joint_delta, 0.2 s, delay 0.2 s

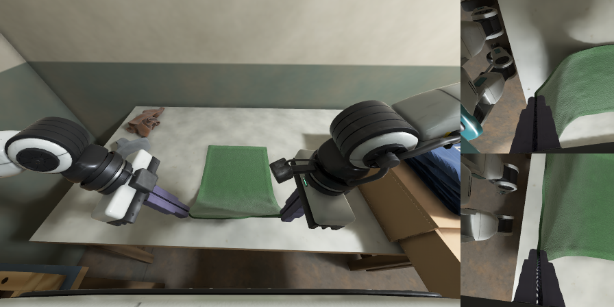R joints 132 39 -127 140 -73 57 -2, 282 -137 956, 0 9 -100, 100 -3 0, 3. L joints 86 68 -87 140 98 -64 159, 291 118 956, -1 -47 -88, 100 -3 0, 2. Torso joints 367. Base. Head 0 49. Camera 148 0 1333, 66 0 -75, 0 -100 0

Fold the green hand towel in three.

R473499493464509505462501 L487481493463511499479499 B500500500
